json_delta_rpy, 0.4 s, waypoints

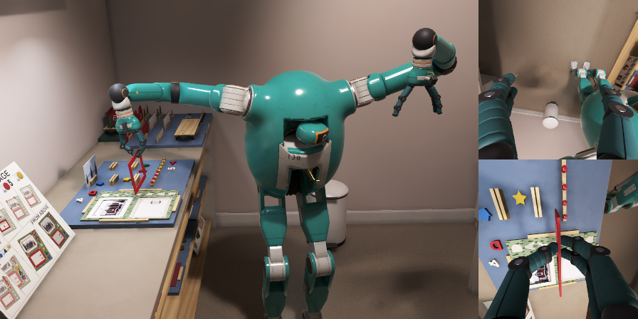R -1 -626 168, 3 15 -99, 16 97 15, 0, tips 0 -7 145, 12 9 146, -12 9 147. L 268 348 335, 0 0 -100, 0 -100 0, 126, tips 0 75 145, 12 -74 147, -12 -74 147. Base. Camera 1666 -434 745, -93 11 -35, 13 99 -3

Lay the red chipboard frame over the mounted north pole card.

{"right": {"position": {"x": 104.0, "y": 58.4, "z": -3.6}, "rotation": {"roll": 4.9, "pitch": -1.1, "yaw": -0.1}, "thumb": {"thumb_x": 0.0, "thumb_y": 12.6, "thumb_z": -6.2}, "index": {"index_x": 0.0, "index_y": -8.4, "index_z": -3.3}, "middle": {"middle_x": 0.0, "middle_y": -10.2, "middle_z": -4.0}}, "left": {"position": {"x": -0.1, "y": -0.1, "z": 0.1}}, "base": {"forward": 0.0, "left": -0.1, "turn_left": 0.0}}
